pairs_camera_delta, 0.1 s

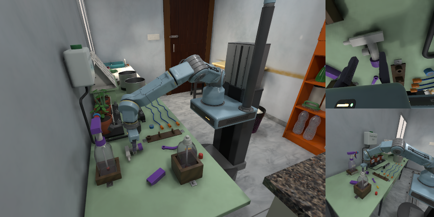R -147 160 747, -2 90 43, -33 -41 85, 51. Camera 523, -4 -89 -45

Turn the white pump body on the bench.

position x=+1 y=+17 z=+9 rotation rx=-0.3 ry=-0.6 rz=+1.0
